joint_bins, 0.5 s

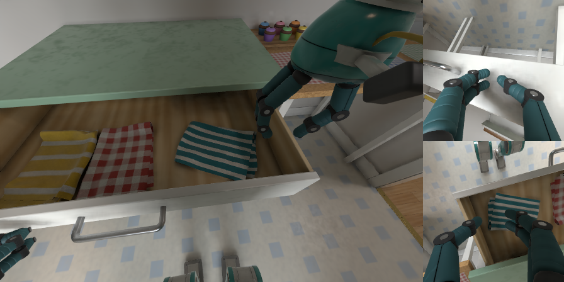R joints 71 60 -77 128 77 -75 3, 319 -140 862, -2 11 -99, 18 98 10, 39, tips 0 -29 146, 12 27 147, -12 28 147. L joints 39 83 -123 115 98 54 -109, 220 348 721, 71 -38 -59, 30 92 -24, 12, tips 0 15 146, 12 -14 146, -12 -14 146. Torso joints 487. Base. Head -6 54. Camera 181 -7 1034, 58 -6 -81, -10 -100 0

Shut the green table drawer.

128 128 128 128 128 128 128 80 128 128 128 128 128 128 128 128 128 134 128 132 126 132 120 131 24 128 128 128 128 128 128 128 128 128 128 128 128 128 128 128
